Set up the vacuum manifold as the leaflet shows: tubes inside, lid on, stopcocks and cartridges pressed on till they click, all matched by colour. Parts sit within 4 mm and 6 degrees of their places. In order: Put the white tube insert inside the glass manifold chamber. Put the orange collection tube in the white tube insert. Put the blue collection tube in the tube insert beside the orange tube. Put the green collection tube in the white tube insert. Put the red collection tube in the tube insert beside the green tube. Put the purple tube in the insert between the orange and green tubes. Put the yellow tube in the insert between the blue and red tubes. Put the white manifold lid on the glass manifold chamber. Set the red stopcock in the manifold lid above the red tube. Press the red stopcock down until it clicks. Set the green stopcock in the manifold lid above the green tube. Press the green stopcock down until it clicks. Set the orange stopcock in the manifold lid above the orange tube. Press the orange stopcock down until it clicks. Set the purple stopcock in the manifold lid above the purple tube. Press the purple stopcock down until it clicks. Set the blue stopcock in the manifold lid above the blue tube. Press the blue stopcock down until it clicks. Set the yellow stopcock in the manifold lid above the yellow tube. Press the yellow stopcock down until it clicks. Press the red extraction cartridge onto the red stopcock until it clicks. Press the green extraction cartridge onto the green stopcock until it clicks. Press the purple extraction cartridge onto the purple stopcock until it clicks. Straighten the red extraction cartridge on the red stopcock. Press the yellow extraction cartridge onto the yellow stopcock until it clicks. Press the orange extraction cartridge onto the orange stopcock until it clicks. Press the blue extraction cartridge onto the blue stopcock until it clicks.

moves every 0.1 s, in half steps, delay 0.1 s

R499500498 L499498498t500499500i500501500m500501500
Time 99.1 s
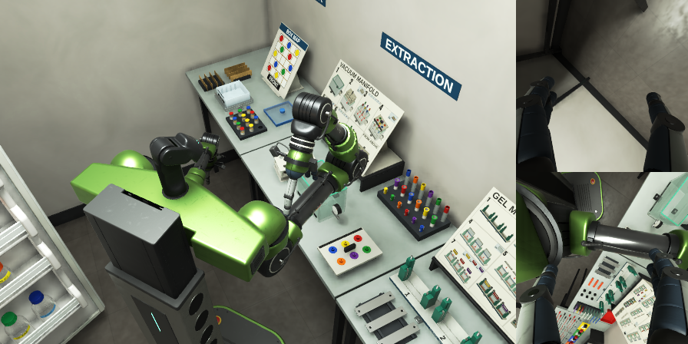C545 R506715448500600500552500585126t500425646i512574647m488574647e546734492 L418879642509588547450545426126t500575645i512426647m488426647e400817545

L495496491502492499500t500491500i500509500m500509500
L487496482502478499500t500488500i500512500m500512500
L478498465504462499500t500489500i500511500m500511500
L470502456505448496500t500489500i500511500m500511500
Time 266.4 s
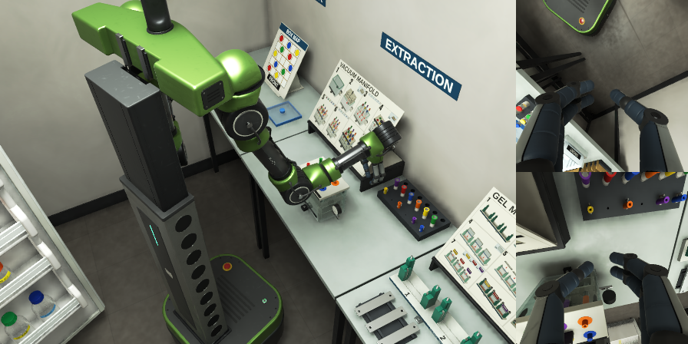C545 R583797531506599487544485411023t500479646i512519646m488519647e508756494 L375798632513599496405514530022t500520646i512481646m488482646e399763547

R580538468497456499500
R578538468499456498500
R576540469499456496500
R572540471499458496500
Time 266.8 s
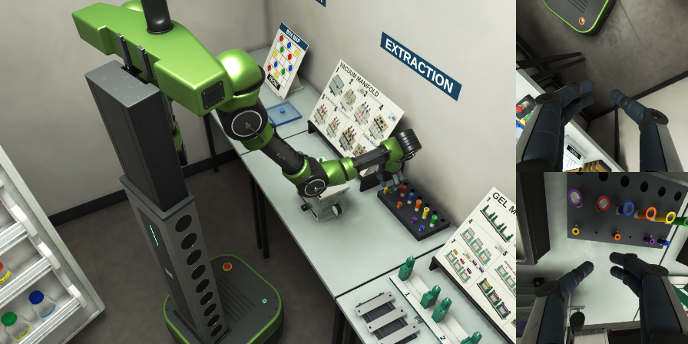C545 R598804525510599488566484427023t500479646i512519646m488519647e521749495 L375798632513599496405514530022t500520646i512481646m488482646e399763547

R557538476499464496500
R539532483499472498500
R518520491499484498500
hold
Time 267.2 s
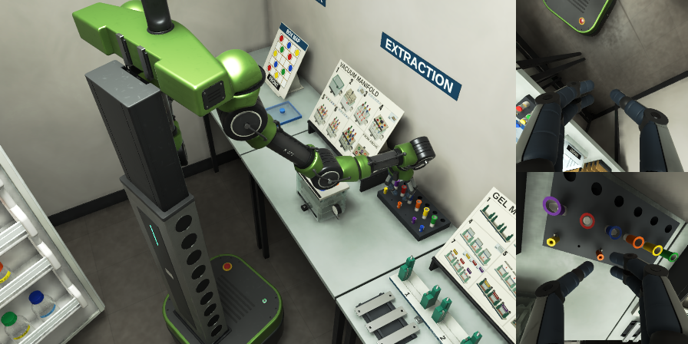C545 R607810522513599490578483440023t500479646i512519646m488519647e529743496 L375798632513599496405514530022t500520646i512481646m488482646e399763547

hold
hold
hold
hold
hold
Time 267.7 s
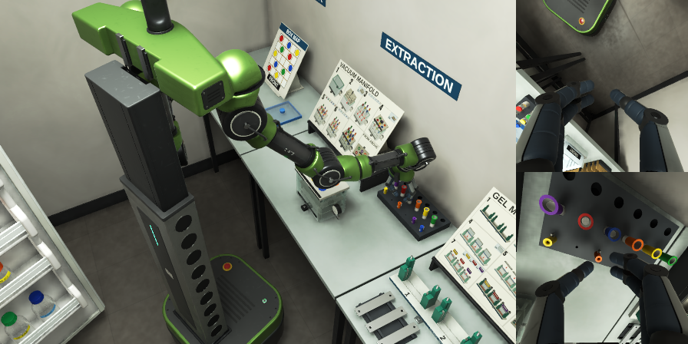C545 R607811522514598489579482441023t500479646i512519646m488519647e529743496 L375798632513599496405514530022t500520646i512481646m488482646e399763547

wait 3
R498498501
hold
hold
R498518501
R498538501
R498550501
R498548501
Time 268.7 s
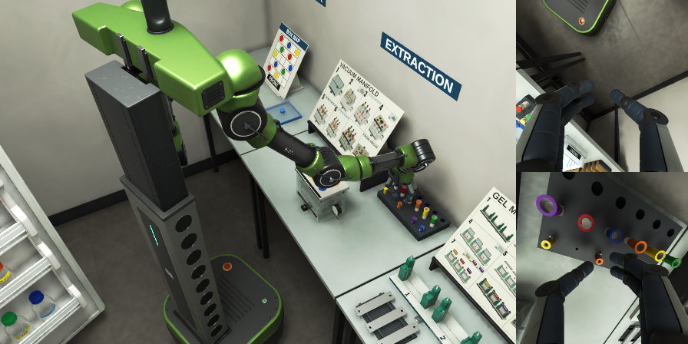C545 R607815522514598489579482441023t500479646i512519646m488519647e531742496 L375798632513599496405514530022t500520646i512481646m488482646e399763547

R498530501
hold
hold
hold
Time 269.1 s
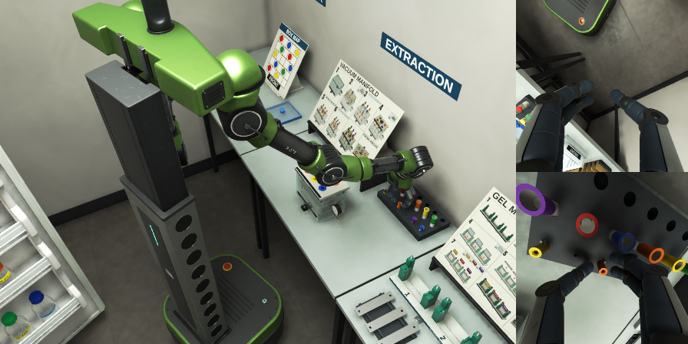C545 R607820522514598489579482441023t500479646i512519646m488519647e532741497 L375798632513599496405514530022t500520646i512481646m488482646e399763547

Rt500503500m500498500
Rt500503500
hold
Rt500503500m500498500
Rt500503500m500498500
Rt500503500m500498500
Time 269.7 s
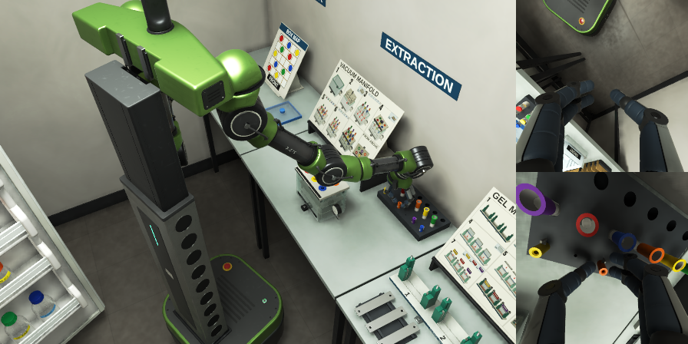C545 R607820522514598489579482441017t500484646i512519646m488516647e532741497 L375798632513599496405514530022t500520646i512481646m488482646e399763547

Rt500504500m500498500
Rm500498500
Rm500498500
Rm500498500
Rm500498500
